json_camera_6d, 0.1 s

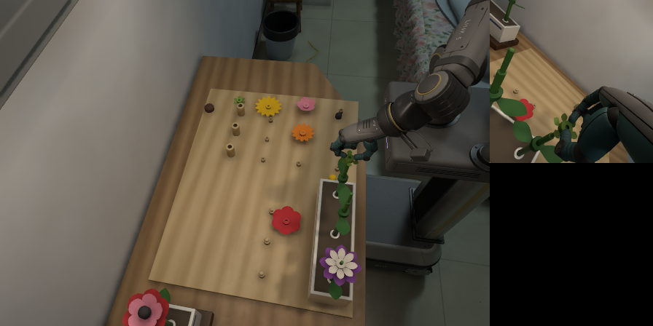R 219 -11 725, 3 57 82, -97 -19 17, 6, tips 15 25 91, 15 51 92, 5 37 53. Base. Camera 878, -7 -53 -85
{"arm": {"position": [0.219, -0.011, 0.725], "rotation": [-0.257, 0.800, -0.543, -0.966, -0.192, 0.173], "gripper": 0.006, "thumb": [0.015, 0.025, 0.091], "index": [0.015, 0.051, 0.092], "middle": [0.005, 0.037, 0.053]}, "base": [0.000, 0.000, 0.000]}

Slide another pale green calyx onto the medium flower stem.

{"arm": {"position": [0.220, -0.005, 0.735], "rotation": [-0.256, 0.800, -0.543, -0.966, -0.192, 0.173], "gripper": 0.000, "thumb": [0.015, 0.030, 0.089], "index": [0.016, 0.046, 0.090], "middle": [0.005, 0.037, 0.054]}, "base": [0.000, 0.000, 0.000]}
